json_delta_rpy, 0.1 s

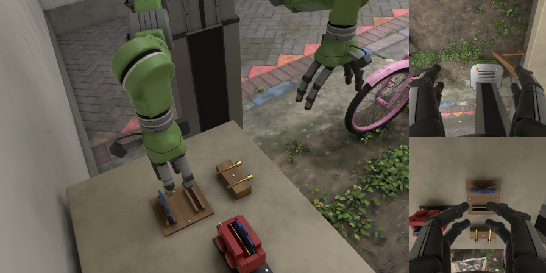R 521 -311 123, 1 0 -100, -100 -7 -1, 29, tips 18 -22 147, 18 23 146, -18 22 146, -18 -22 147. L 440 130 127, 0 0 -100, 0 -100 0, 126, tips 18 74 147, 18 -74 147, -18 -74 147, -18 74 147. Base. Camera 953 -360 613, -71 21 -67, 38 92 -11

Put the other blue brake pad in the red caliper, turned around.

{"right": {"position": {"x": -3.0, "y": -2.3, "z": -3.3}}}
